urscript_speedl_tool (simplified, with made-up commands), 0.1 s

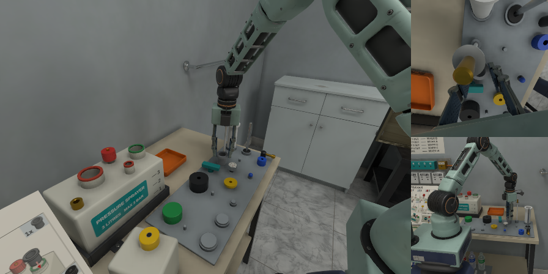R 79 406 645, 0 100 0, 99 0 -11, 44. Base. Camera 1232, 2 47 88, 100 -3 0

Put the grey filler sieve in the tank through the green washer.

speedl(in_tool([0.000, -0.006, -0.035, 0.00, 0.00, 0.00]), a=5)
rq_move(185)
set_base([0.000, 0.000, 0.00])
